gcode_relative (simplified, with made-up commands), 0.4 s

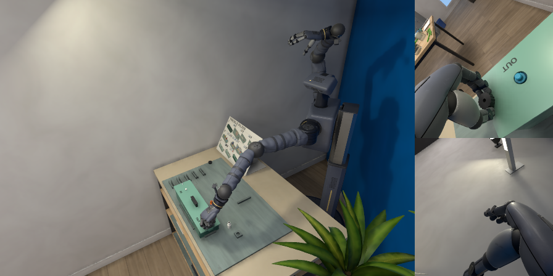R 222 7 826, 68 7 -73, 59 54 60, 96, tips 15 -12 123, 21 106 124, 4 106 125, -13 107 122, -28 104 102. L 400 851 107, -6 5 -100, -60 -80 0, 22, tips 15 -27 124, 24 -63 125, 7 -64 125, -10 -40 60, -21 -39 54. Base. Camera -142 1558 1219, 48 -70 -53, -85 -52 -10

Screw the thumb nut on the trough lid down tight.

T2 G91 G1 X-0.2 Y-1.5 Z0.2 A5.1 B6.5 C-35.0 S7.8
T2 M100 (thumb) -1.2 16.5 4.9
T2 M100 (index) 1.6 -7.8 2.7
T2 M100 (middle) 0.1 -8.1 3.9
T2 M100 (ring) 0.1 -0.5 -1.0
T2 M100 (little) -0.2 -0.5 -1.1
